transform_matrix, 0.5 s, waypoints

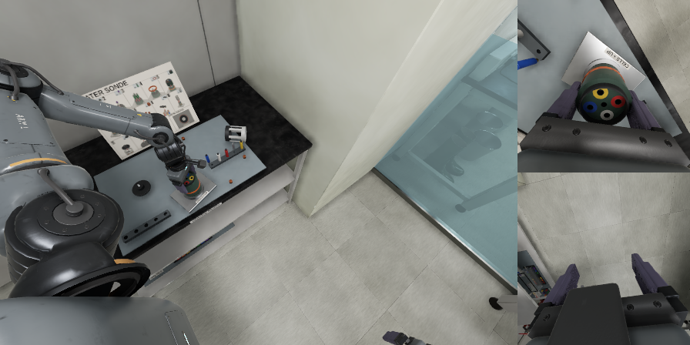R 455 -301 837, 0 0 -100, 0 -100 0, 94. L 200 543 880, 0 -1 -100, -75 -66 1, 76. Base. Head 55 59. Camera 199 55 1623, 29 41 -86, 82 -58 0
right matrix: 1.000 0.000 0.000 0.455 0.000 -1.000 0.000 -0.301 0.000 0.000 -1.000 0.837; gripper: 0.094
left matrix: 0.659 -0.752 -0.004 0.200 -0.752 -0.659 -0.008 0.543 0.004 0.008 -1.000 0.880; gripper: 0.076
base: 0.000 0.000 0.000
head: 0.954 1.037

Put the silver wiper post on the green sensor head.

right matrix: 1.000 0.000 0.000 0.455 0.000 -1.000 0.001 -0.300 0.000 -0.001 -1.000 0.837
left matrix: 0.658 -0.753 -0.004 0.200 -0.753 -0.658 -0.008 0.544 0.003 0.008 -1.000 0.882; gripper: 0.094
